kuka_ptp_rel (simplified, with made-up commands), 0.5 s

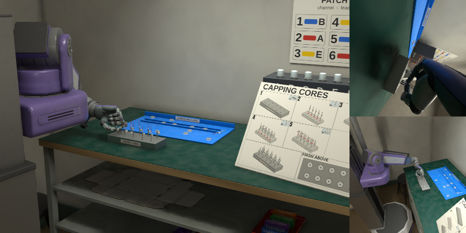R joints -36 60 66 -62 -104 51, 439 68 848, -46 -81 -36, 86 -50 2, 0, tips 18 38 104, 19 57 104, 7 33 78, -8 30 71, -18 31 63. Torso joints 703. Base. Camera -752 -1071 1341, 78 57 -26, 59 -81 0

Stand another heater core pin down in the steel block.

PTP_REL {A1 -0.33, A2 0.67, A3 5.4, A4 0.04, A5 -0.57, A6 -0.47}
GRIP(0.6)
SET_thumb({thumb_x -0.3, thumb_y -3.2, thumb_z 1.4})
SET_index({index_x -0.7, index_y 4.9, index_z 2.6})
SET_ring({ring_x -0.9, ring_y 0.0, ring_z 1.0})
